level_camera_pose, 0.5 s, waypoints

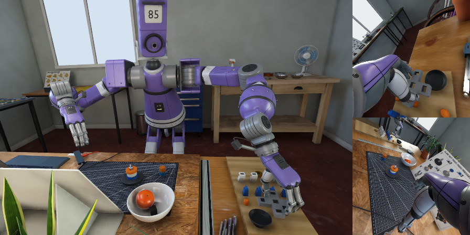R -408 309 711, -1 100 0, 63 1 -77, 96, tips 15 -12 123, 21 106 124, 4 106 125, -13 107 122. L 271 411 432, 1 100 0, -50 0 87, 46, tips 15 -16 124, 23 -79 126, 6 -75 125, -10 -41 59. Base. Camera 479, -1 32 95, 100 4 0
R398577428499600500563501423096t500500500i500500500m500500500r500500500 L568603358501600500450500587046t500500500i500500500m500500500r500500500 B500500500

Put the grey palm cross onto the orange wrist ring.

L542595369500600500498500600032t501488499i500505500m500506499r500499497
